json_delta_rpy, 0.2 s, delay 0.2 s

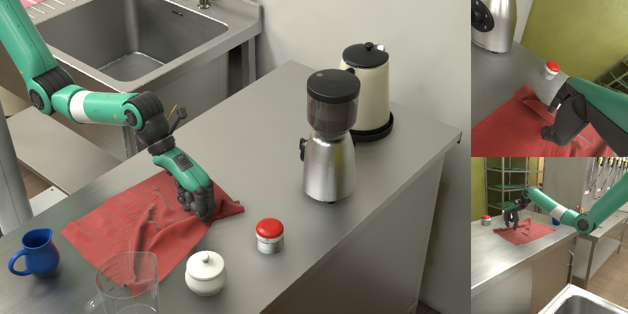R 804 31 928, 0 0 -100, 100 -5 0, 20, tips 21 30 153, 22 87 155, 9 54 93. Camera 1729 -768 2027, -55 56 -61, 73 68 -4

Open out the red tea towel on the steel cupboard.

{"arm": {"position": {"x": 0.0, "y": 0.5, "z": -0.7}}}
